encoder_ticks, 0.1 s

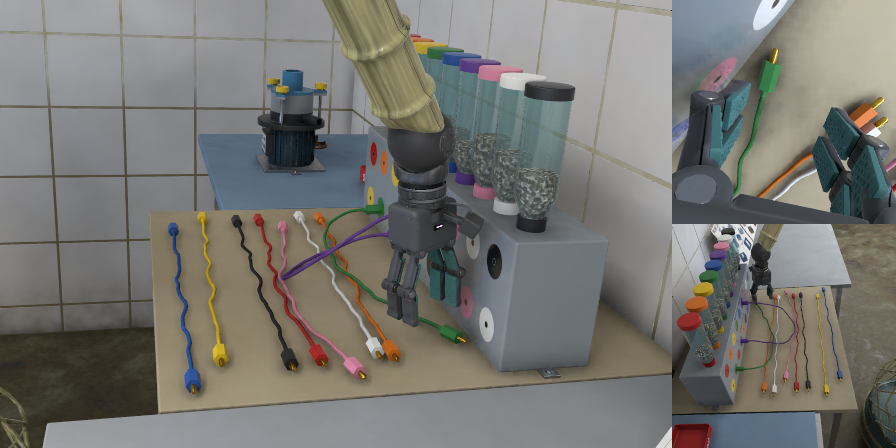R joints 108 37 22 87 -68 -32 101, 796 -421 54, 11 -1 -99, -93 -35 -10, 70. Torso joints 805. Base. Camera 327 -1335 503, 32 89 -32, 94 -32 5
3282,2472,2300,3040,1278,1683,3197,70,805,0,0,2048

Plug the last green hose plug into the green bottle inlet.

3275,2462,2302,3028,1283,1679,3196,30,805,0,0,2048
